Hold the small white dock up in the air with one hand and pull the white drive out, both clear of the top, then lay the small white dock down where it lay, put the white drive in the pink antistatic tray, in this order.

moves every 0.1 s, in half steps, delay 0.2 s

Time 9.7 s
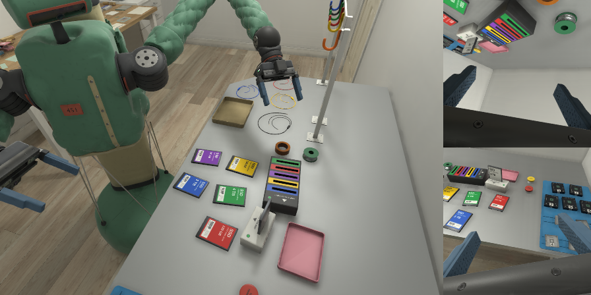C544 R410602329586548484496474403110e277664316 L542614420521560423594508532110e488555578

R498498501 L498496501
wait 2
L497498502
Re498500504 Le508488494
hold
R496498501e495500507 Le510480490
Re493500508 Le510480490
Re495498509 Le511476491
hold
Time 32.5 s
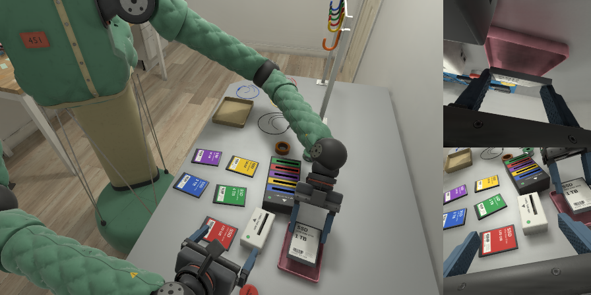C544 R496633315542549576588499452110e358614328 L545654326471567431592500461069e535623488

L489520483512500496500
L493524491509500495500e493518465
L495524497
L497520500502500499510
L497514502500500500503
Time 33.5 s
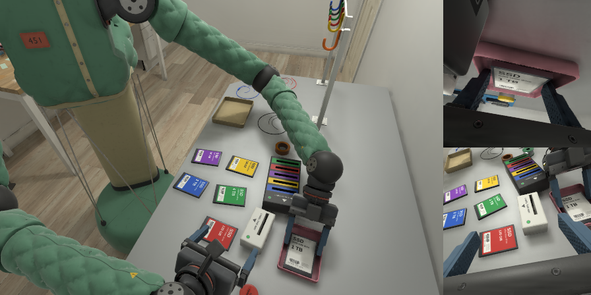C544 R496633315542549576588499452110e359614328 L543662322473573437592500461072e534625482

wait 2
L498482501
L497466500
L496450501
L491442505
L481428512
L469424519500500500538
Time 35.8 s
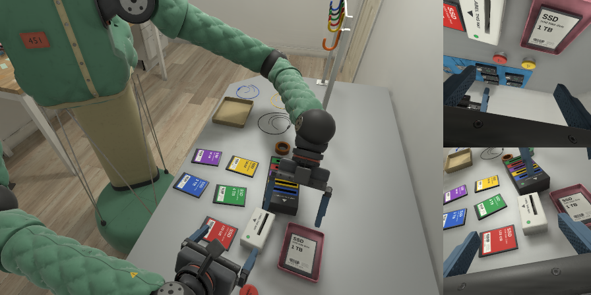C544 R496633315542549576588499452110e358614328 L532633328473573437592500461110e541613488

done
